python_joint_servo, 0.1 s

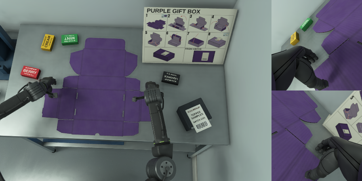R joints 77 14 -65 45 59 -65 14, 716 -114 872, -10 -2 -99, 96 25 -11, 60, tips 13 3 105, 18 76 106, 3 76 105, -10 77 102, -24 78 91. L joints 105 56 -119 89 72 -53 57, 600 343 871, -10 -3 -99, -96 -25 11, 60, tips 13 -3 104, 18 -76 105, 3 -76 105, -10 -76 102, -23 -77 91. Torso joints 640. Base. Camera 262 -182 2160, 33 10 -94, 29 -96 1
right.servo_j([1.346, 0.238, -1.143, 0.780, 1.027, -1.138, 0.243])
right.gripper.move(0.060)
right.move_thumb(0.013, 0.003, 0.105)
right.move_index(0.018, 0.076, 0.106)
right.move_middle(0.003, 0.076, 0.105)
right.move_ring(-0.010, 0.077, 0.102)
right.move_little(-0.024, 0.078, 0.091)
left.servo_j([1.827, 0.981, -2.070, 1.559, 1.262, -0.933, 0.987])
left.gripper.move(0.060)
left.move_thumb(0.013, -0.003, 0.104)
left.move_index(0.018, -0.076, 0.105)
left.move_middle(0.003, -0.076, 0.105)
left.move_ring(-0.010, -0.076, 0.102)
left.move_little(-0.023, -0.077, 0.091)
torso.move(0.640)
base.move(0.000, 0.000, 0.000)

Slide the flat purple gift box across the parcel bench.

right.servo_j([1.339, 0.230, -1.143, 0.765, 1.025, -1.126, 0.237])
right.move_thumb(0.013, 0.004, 0.105)
right.move_ring(-0.010, 0.076, 0.102)
right.move_little(-0.024, 0.078, 0.090)
left.servo_j([1.816, 0.981, -2.072, 1.559, 1.252, -0.924, 0.996])
